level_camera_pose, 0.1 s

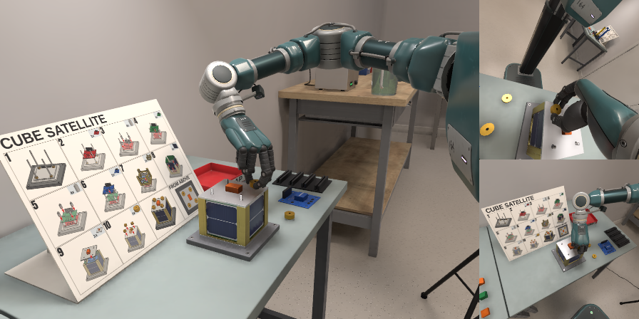R 29 295 759, -1 100 -1, 64 0 -77, 17, tips 15 31 124, 23 64 125, 6 62 124, -10 41 57, -22 41 52. Base. Camera 420, 0 31 95, 100 1 0
R507574440499600499564500423017t500500500i500500500m500500500r500500500l500500500 B500500500

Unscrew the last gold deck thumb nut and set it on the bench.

R507573440500600500590500457002t501512496i499494498m500497499r500500499
